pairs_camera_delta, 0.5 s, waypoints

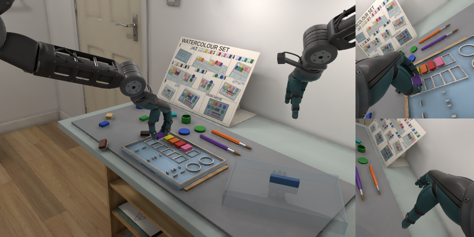R 329 -34 905, -3 92 40, 19 -39 90, 96, tips 15 -12 123, 21 106 124, 4 106 125, -13 107 122. L -58 46 988, -4 91 40, -61 29 -73, 27, tips 15 -26 124, 24 -67 126, 7 -68 125, -10 -43 56. Base. Camera 507, 3 -91 -41

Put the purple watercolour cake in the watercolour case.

R: position x=+0 y=+0 z=+0 | L: position x=+94 y=+22 z=-36 rotation rx=-0.5 ry=+8.4 rz=+3.5 grip=-15 thumb thumb_x=+2 thumb_y=-16 thumb_z=-4 index index_x=-1 index_y=+9 index_z=-2 middle middle_x=-1 middle_y=+6 middle_z=-2 ring ring_x=+0 ring_y=+0 ring_z=+0 | base forward=+0 left=+0 turn_left=+0.0
